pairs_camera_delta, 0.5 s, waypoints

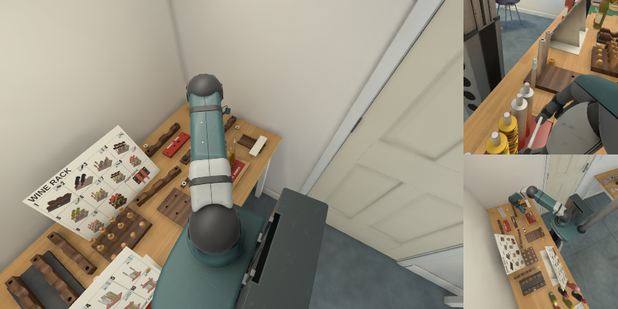R -49 -21 972, 49 65 57, -54 75 -39, 25, tips 16 19 124, 15 73 125, 6 45 63. Base. Head -65 55. Camera 940, 0 -58 -82

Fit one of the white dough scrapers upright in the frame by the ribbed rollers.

position x=+1 y=+2 z=+4 rotation rx=+0.0 ry=+0.0 rz=+0.2 grip=-15 thumb thumb_x=+0 thumb_y=+14 thumb_z=-2 index index_x=+1 index_y=-13 index_z=-3 middle middle_x=+0 middle_y=+0 middle_z=+0 | base forward=+0 left=+0 turn_left=+0.0
